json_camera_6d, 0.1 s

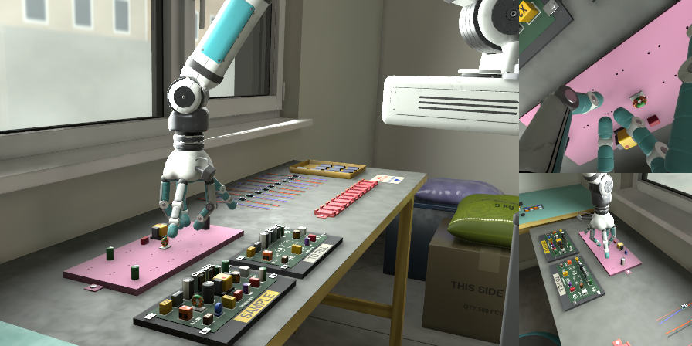R -141 99 1061, -2 98 19, -90 -10 42, 20, tips 0 -18 147, 113 -37 129, 11 14 146, -11 15 147, -113 -36 129. Camera 348, 3 -98 -18
{"arm": {"position": [-0.141, 0.099, 1.061], "rotation": [-0.429, 0.163, -0.888, -0.903, -0.098, 0.418], "gripper": 0.020, "thumb": [0.000, -0.018, 0.147], "index": [0.113, -0.037, 0.129], "middle": [0.011, 0.014, 0.146], "ring": [-0.011, 0.015, 0.147], "little": [-0.113, -0.036, 0.129]}}

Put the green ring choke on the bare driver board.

{"arm": {"position": [-0.181, 0.105, 1.048], "rotation": [-0.429, 0.158, -0.889, -0.903, -0.103, 0.417], "gripper": 0.020, "thumb": [0.000, -0.018, 0.146], "index": [0.113, -0.037, 0.129], "middle": [0.010, 0.014, 0.146], "ring": [-0.011, 0.015, 0.147], "little": [-0.113, -0.036, 0.130]}}
